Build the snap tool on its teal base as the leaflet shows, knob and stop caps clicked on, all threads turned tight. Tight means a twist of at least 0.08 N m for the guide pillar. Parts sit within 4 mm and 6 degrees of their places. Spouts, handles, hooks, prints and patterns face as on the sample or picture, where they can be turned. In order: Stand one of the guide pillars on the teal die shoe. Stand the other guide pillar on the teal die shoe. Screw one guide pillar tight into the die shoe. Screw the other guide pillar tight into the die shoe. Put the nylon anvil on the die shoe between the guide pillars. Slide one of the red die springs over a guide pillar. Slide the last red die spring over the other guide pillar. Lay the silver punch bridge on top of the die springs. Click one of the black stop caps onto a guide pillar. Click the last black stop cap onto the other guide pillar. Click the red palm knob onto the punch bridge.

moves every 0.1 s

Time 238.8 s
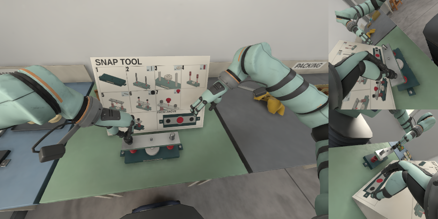C550 R542577316498600505405500468058t512504605i518575606m504574605e614557281 L476573289500600500407500463000t512463604i518458605m503460604e385550264

R542503507510506505500t500502500m500498500e527506465 L499480502500499500500t501514501i501485501m499483501
R543504516512505507500t500505500i500496500m500495500 L498490515500497500500t501524501i501477500m499478501
R538506527512502508500t500504500i500496500m500495500 L495505529500495500500t500523501i499478500m501479500
R529508538511498508500t500504500i500496500m500496500 L494515536500494500500m501486500
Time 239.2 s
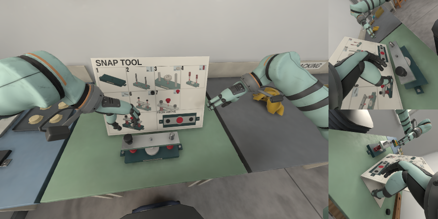C549 R559580327487597522404494472049t513509605i518571606m504570605e623561269 L474572298500600500409500458036t513485605i518436605m503437605e386549267

R519509545511495508500i500496500 L494518535501494500500i499494500e507519506
R506509548510493508500t500505500m500498500 L496514526501496500500e506517505
R494508547509492506500t500501500 L497509515
R480508542508492503500t500503500i500497500m500498500 L498504506
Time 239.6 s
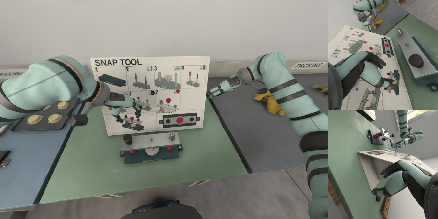C550 R560584347473591533409488460043t513512605i518568606m504568605e614569277 L473578308500600500411500454044t512489605i518432606m503432605e388555267

R468508537507492501500t500499500i500499500m499500500
R460508533506492499500m500501500
R456508529505493498500i500501500m500501500
R454509525505494497500t500499500
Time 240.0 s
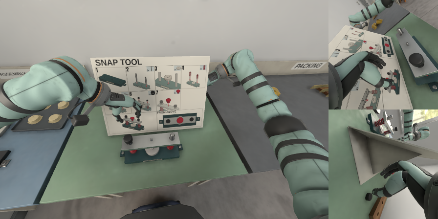C550 R544588362470588536414492449043t513512605i518567606m503568605e596570292 L473578308500600500411500454044t512489605i518432606m503432605e389555268

R454510522505494496500
R456512519505494497500
R460514515505494497500
R472514509504496498500
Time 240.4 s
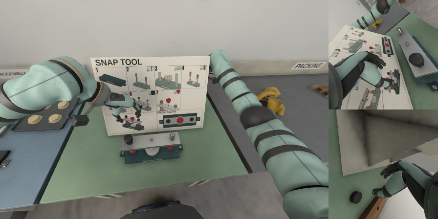C550 R527595371470587539419499442044t513511605i518567606m503568605e578569300 L473578308500600500411500454044t512489605i518432606m503432605e389555268

R484512504503498499500
R493508500
R497504498501499500500
hold
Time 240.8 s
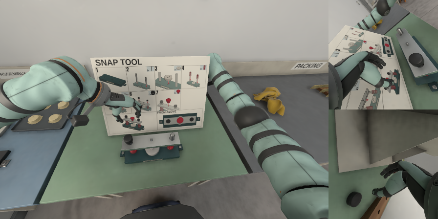C550 R525598371470586540420500440044t513511605i518567606m503568605e574570301 L473578308500600500411500454044t512489605i518432606m503432605e389555268

hold
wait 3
R501498498
hold
R501498498
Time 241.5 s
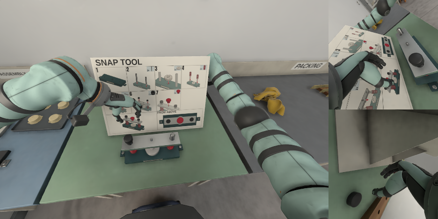C550 R525598371470586541420500440044t513511605i518567606m503568605e574570301 L473578308500600500411500454044t512489605i518432606m503432605e389555268

hold
hold
R500507499
R500515500
R500516500
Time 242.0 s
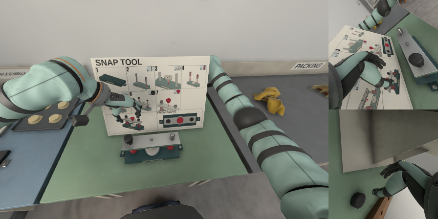C550 R525602372470586540420500440044t513511605i518567606m503568605e573571301 L473578308500600500411500454044t512489605i518432606m503432605e389555268

R500512498
R500506498500500500500
hold
hold
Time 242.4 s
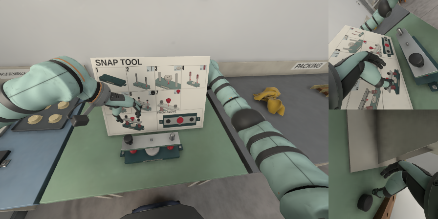C550 R525606372470586540420500440044t513511605i518567606m503568605e573572300 L473578308500600500411500454044t512489605i518432606m503432605e389555268

Rt500503500i500497500m500497500
Rt500508500i500491500m500492500
Rt500512500i500488500m500488500
Rt500512500i500487500m500488500
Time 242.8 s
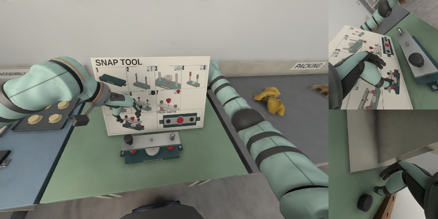C550 R525606372470586540420500440026t513520605i517559606m503559605e573572300 L473578308500600500411500454044t512489605i518432606m503432605e389555268

Rt500502499i500497499m500499499
Rt501506498i500494498m500498499
Rt501510497i500492498m500496499
Rt501512497i500491498
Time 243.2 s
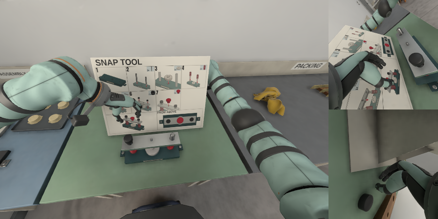C550 R525606372470587540420500440010t513529603i517550604m503554604e573572300 L473578308500600500411500454044t512489605i518432606m503432605e389555267

hold
Ri500497499m500498499
Rt499491503i500506502m500502501
Rt499495502i500503501m500500501
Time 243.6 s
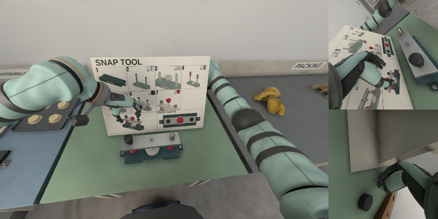C550 R525606372470586540420500440008t513530603i517550604m503552604e573572300 L473578308500600500411500454044t512489605i518432606m503432605e389555268

Rt499494503i500504502
Rt500501500i500500501
Rt500498501i500502501
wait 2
Rt500494500i501508500m500506500
Rt500489500i501515500m500511500
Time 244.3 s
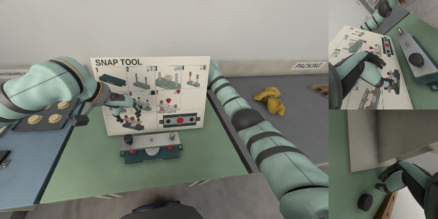C550 R525606372470586540420500440014t513526604i517553605m503553605e573572300 L473578308500600500411500454044t512489605i518432606m503432605e389555268

Rt500485500i501521499m500515500
Ri500519499
Ri500514498
Ri500503500
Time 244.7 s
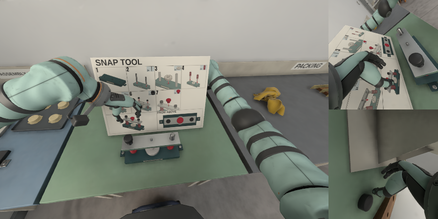C550 R525606372470587540420500440046t513512604i518575604m503567605e573572300 L473578308500600500411500454044t512489605i518432606m503432605e389555268

Ri500495501
Ri500492501
R500493498
R500486498i500496500
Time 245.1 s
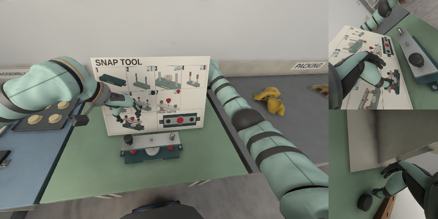C550 R525605372470586540420500440045t513511604i518569605m503568605e573572300 L473578308500600500411500454044t512489605i518432606m503432605e389555268

R500482498
R500482498
R500486498
hold
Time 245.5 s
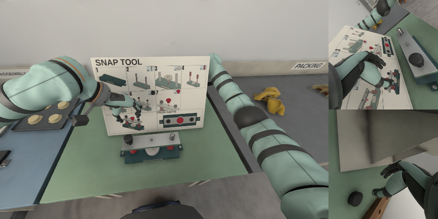C550 R525599372470586540420500440044t513511604i518567605m503568605e574570301 L473578308500600500411500454044t512489605i518432606m503432605e389555268

hold
hold
R500506499
R499514499
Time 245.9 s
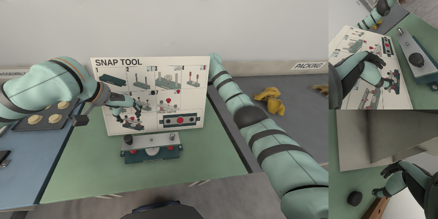C550 R525600372470586540420500440044t513511604i518567605m503568605e573570301 L473578308500600500411500454044t512489605i518432606m503432605e389555268

R499516499
R500513498
R500506498
R500500498
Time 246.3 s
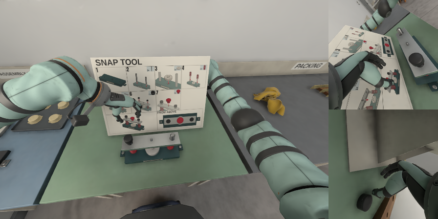C550 R524606372470587540420500440044t513511604i518567605m503568605e572572300 L473578308500600500411500454044t512489605i518432606m503432605e389555267

hold
Rt500503500i500497500m500497500
Rt500508500i500492500m500492500
Rt500512500i500488500m500488500
Rt500511500i500489500m500488500
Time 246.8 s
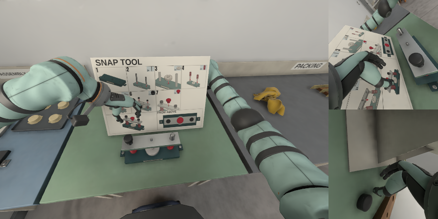C550 R524606372470587540420500440031t513517605i518560605m503561605e572572300 L473578308500600500411500454044t512489605i518432606m503432605e389555268

Rt500503500i500498500m500499500
Rt500504499i500498500m500499500
Rt500501500m500497500
Rt500504500i500496500
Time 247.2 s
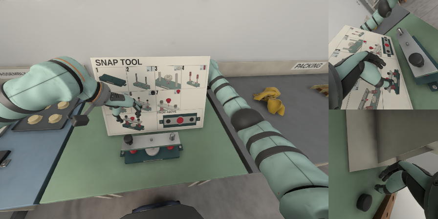C550 R524606372470586540420500440019t513523604i518555605m503555605e572572300 L473578308500600500411500454044t512489605i518432606m503432605e389555268

hold
Rt500504499
Rt500501500
Rt500502500i500499500m500499500
Rt500506499i499496499m500497499
Rt500501500i499500500m500499500
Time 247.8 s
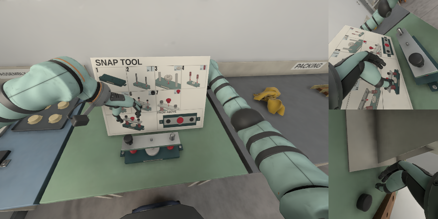C550 R524606372470586540420500440010t513528604i518551605m503552605e572572300 L473578308500600500411500454044t512489605i518432606m503432605e389555268

Rt500498500i500501500m500501500
hold
hold
Rt500496500i500504500m500504500
